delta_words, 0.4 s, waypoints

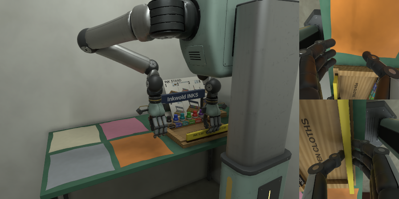R 303 425 926, -2 100 3, 42 3 -91, 9, tips 0 -15 144, 23 12 147, 0 12 147, -23 12 147. L 18 386 842, 0 100 1, -41 -1 91, 54, tips 0 37 145, 23 -35 147, 0 -35 146, -23 -35 146. Base. Camera 490, -1 26 97, 100 3 0

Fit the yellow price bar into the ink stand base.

R down 6 close 9t500511496i500494498m500492497r500493497 L left 1 near 1 close 1t500500500i500500500m500500500r500500500 B500500500
